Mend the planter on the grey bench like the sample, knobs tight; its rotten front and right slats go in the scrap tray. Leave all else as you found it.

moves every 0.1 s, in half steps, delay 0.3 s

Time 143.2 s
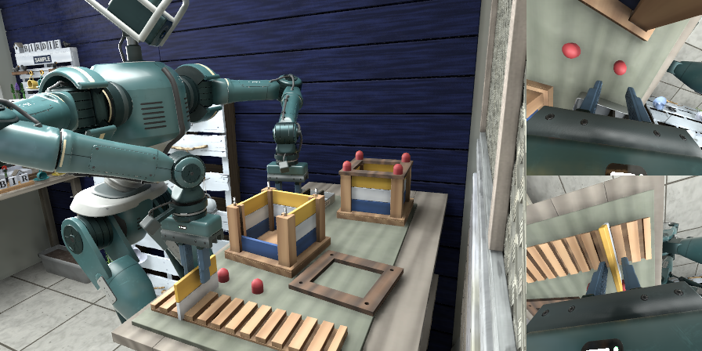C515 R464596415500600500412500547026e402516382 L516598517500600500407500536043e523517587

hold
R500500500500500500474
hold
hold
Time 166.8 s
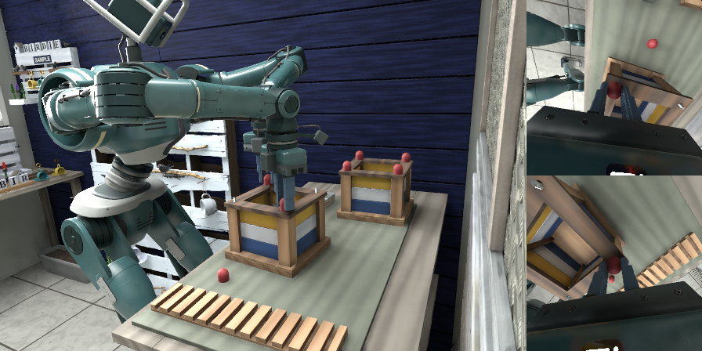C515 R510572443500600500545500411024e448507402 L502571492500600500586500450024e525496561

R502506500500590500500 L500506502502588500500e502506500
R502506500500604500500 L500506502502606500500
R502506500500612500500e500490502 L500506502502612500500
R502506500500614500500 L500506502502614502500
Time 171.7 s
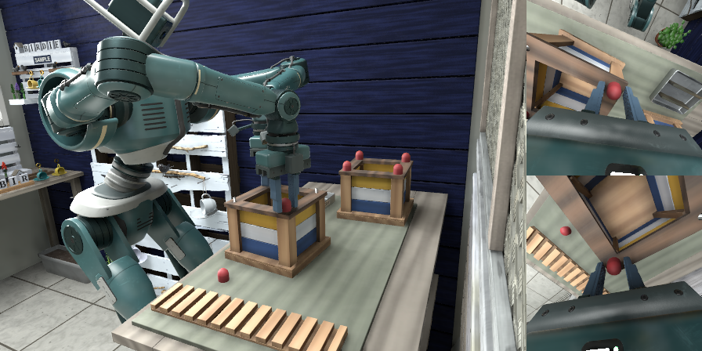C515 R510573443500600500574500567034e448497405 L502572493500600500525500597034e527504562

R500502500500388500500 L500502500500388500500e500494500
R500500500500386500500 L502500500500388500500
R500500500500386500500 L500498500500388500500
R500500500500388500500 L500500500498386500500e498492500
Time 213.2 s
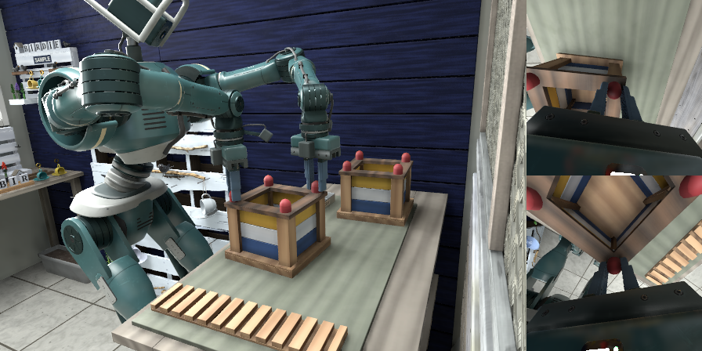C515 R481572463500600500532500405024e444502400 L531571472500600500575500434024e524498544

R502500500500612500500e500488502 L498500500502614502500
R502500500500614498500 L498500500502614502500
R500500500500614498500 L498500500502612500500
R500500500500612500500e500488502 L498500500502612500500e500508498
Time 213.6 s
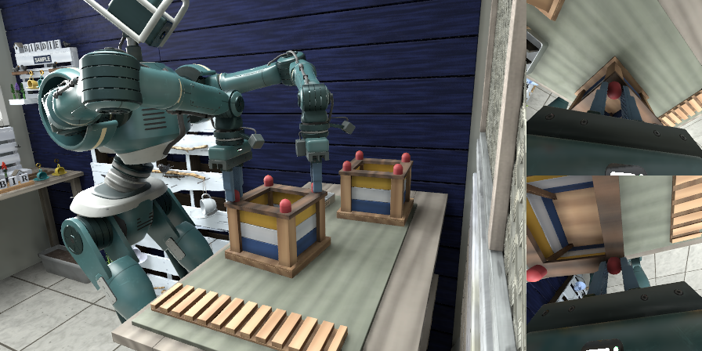C515 R481572463500600500442500418024e444501400 L531571472500600500491500400024e525500545

R502500500500612500500 L498498500502614500500
R502500500500612500500 L498498500502614500500
R502500500500614498500 L500498500502612500500e500504496
R502500500500614498500 L500498500502612500500
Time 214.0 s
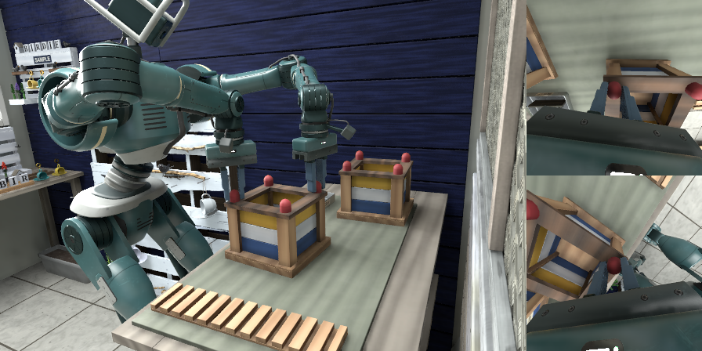C515 R481572463500600500401500488024e444498401 L531571472500600499420500440024e525503546

R502500500500612498500e500486504 L500498500502612500500
R502498500500612498500 L500498500502612500500
R502498500500612498500 L500498500502612500500
R502498500500612498500e500486504 L500498500502614500500e500504498
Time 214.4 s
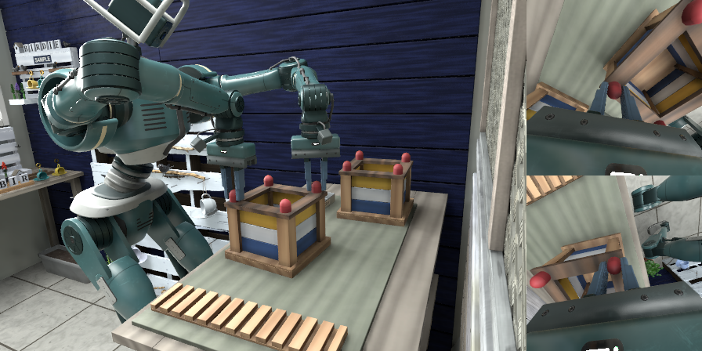C515 R481572463499600500425500566024e444497401 L531571472500600500402500519024e526505546

R502498500500612498500 L500498500502612500500
R502498500500612498500 L500498498502612500500
R502498500500612498500e500484506 L500498498502612502500e498502498
R500498500500612498500 L500498500502612502500
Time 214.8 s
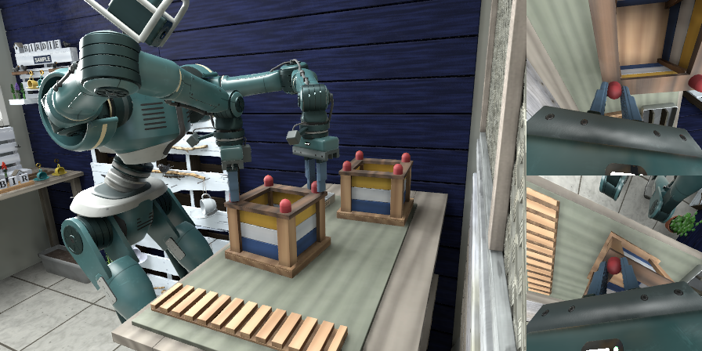C515 R481572463499600500498500600024e444494402 L531571472500600500448500586024e526507546

R500498500500614500500 L498498500502614500500
R500498500500612500500e500482508 L498498500502612500500e500504500
R500498500500612500500 L498498500502612500500
R500498500500610500500 L498498498502610500500
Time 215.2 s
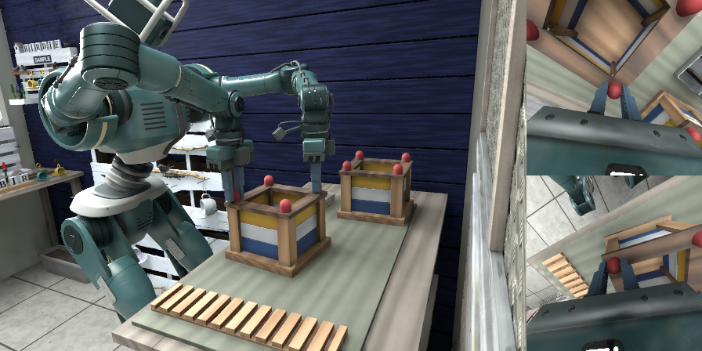C515 R481572463500600500573500569024e444491403 L531571472500600500529500596024e526508546

R500498500500598500500 L498498498502598500500e500502500
R500498500500580500500 L498498498502582500500
R500498500500548498500 L498498498502548500500
L498498500500516500500
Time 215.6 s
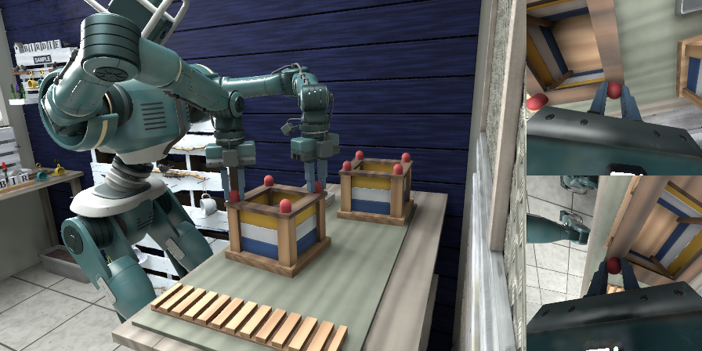C515 R481572463500600500600500494024e444488405 L531571472500600500589500545024e526510546

hold
L498498500500500500500
hold
hold
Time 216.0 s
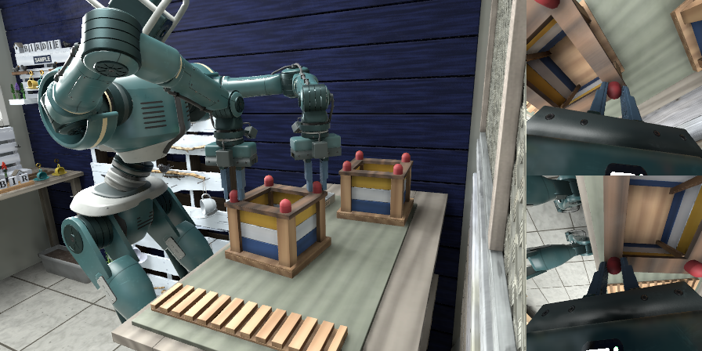C515 R481572463500600500594500466024e444486406 L531571472500600500599500517024e526510546

hold
hold
R500496500
hold
hold
R500496500500500500511 L498498500500500500511
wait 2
L500500500
R500502500500482500500 L500500500500482500500
R500500500500452500500 L500500500500452500500e498492498
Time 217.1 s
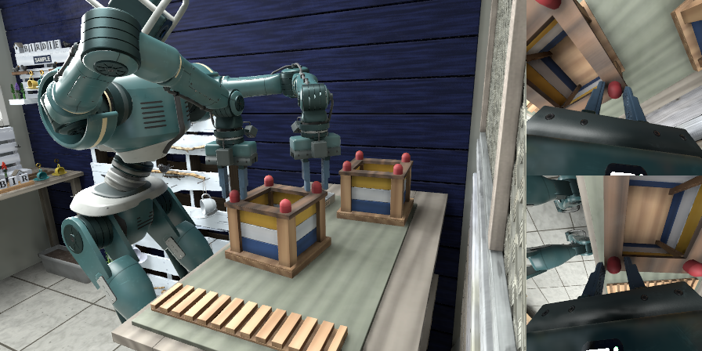C515 R481572463500600500594500466035e444486406 L531571472500600500599500517035e526510546

R500500500500424500500e496510494 L502500500500422500500
R498500498500402500500 L502500500500402500500
R500500500500392500500 L500500500500392500500
R500502500500388500500 L500502500500388498500
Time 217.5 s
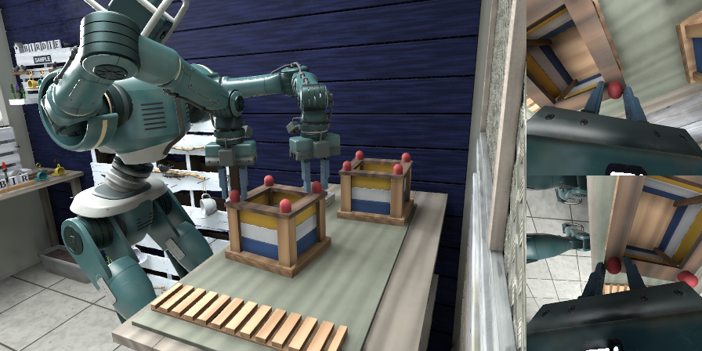C515 R481572464500600500598500482035e444488405 L531571472500600500595500533035e526509546

R500500500500388500500e500510496 L500500500500388498500e500494500
R500500500500388500500 L500500502498388500500
R500500500498388500500 L500500500498388500500e500494500
R500500500498388500500 L500500500500388500500
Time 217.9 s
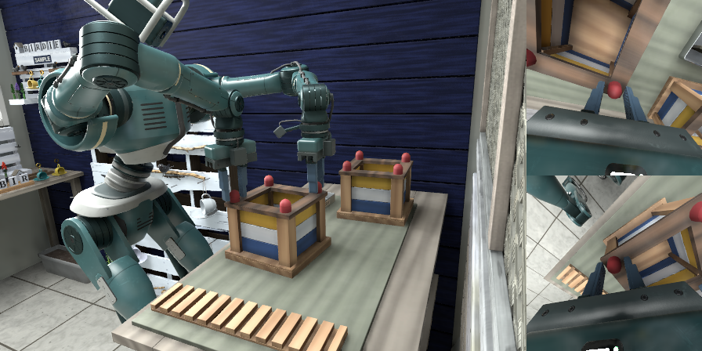C515 R481572463500600501577500564035e444491403 L531571472500600500535500594035e526508546

R500500500500388500500 L500498500500388500500e498490498
R500500500500388500500 L500500500500388498500
R500500500500388500500 L500500500500388498500
R500498500500388500500e500506496 L500500500500388500500e496490498
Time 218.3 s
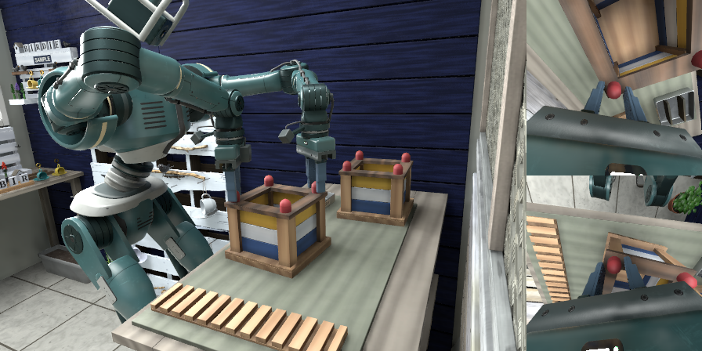C515 R481572464500600500505500600035e444493403 L531571472500600500454500589035e526507546

R500500500500388500500 L500500500498386500500
R500500500500388500500 L500500500498388498500
R500500500500388500500 L500500500500388500500e498490500
R500500500500388500500 L500500500500388500500
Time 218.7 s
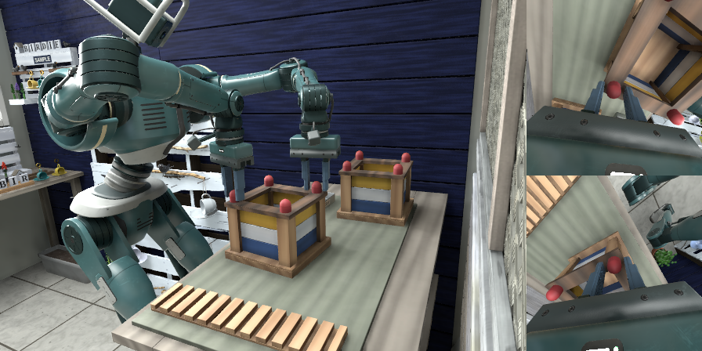C515 R481572463500600500429500571035e444496402 L531571472500600500403500526035e526505545

R500500500498388500500e500502498 L500498500500388500500
R500500500498388500500 L500500500498388500500
R500500500500386500500 L500500500498386498500e498488500
R500500500500388502500 L500500500500388498500
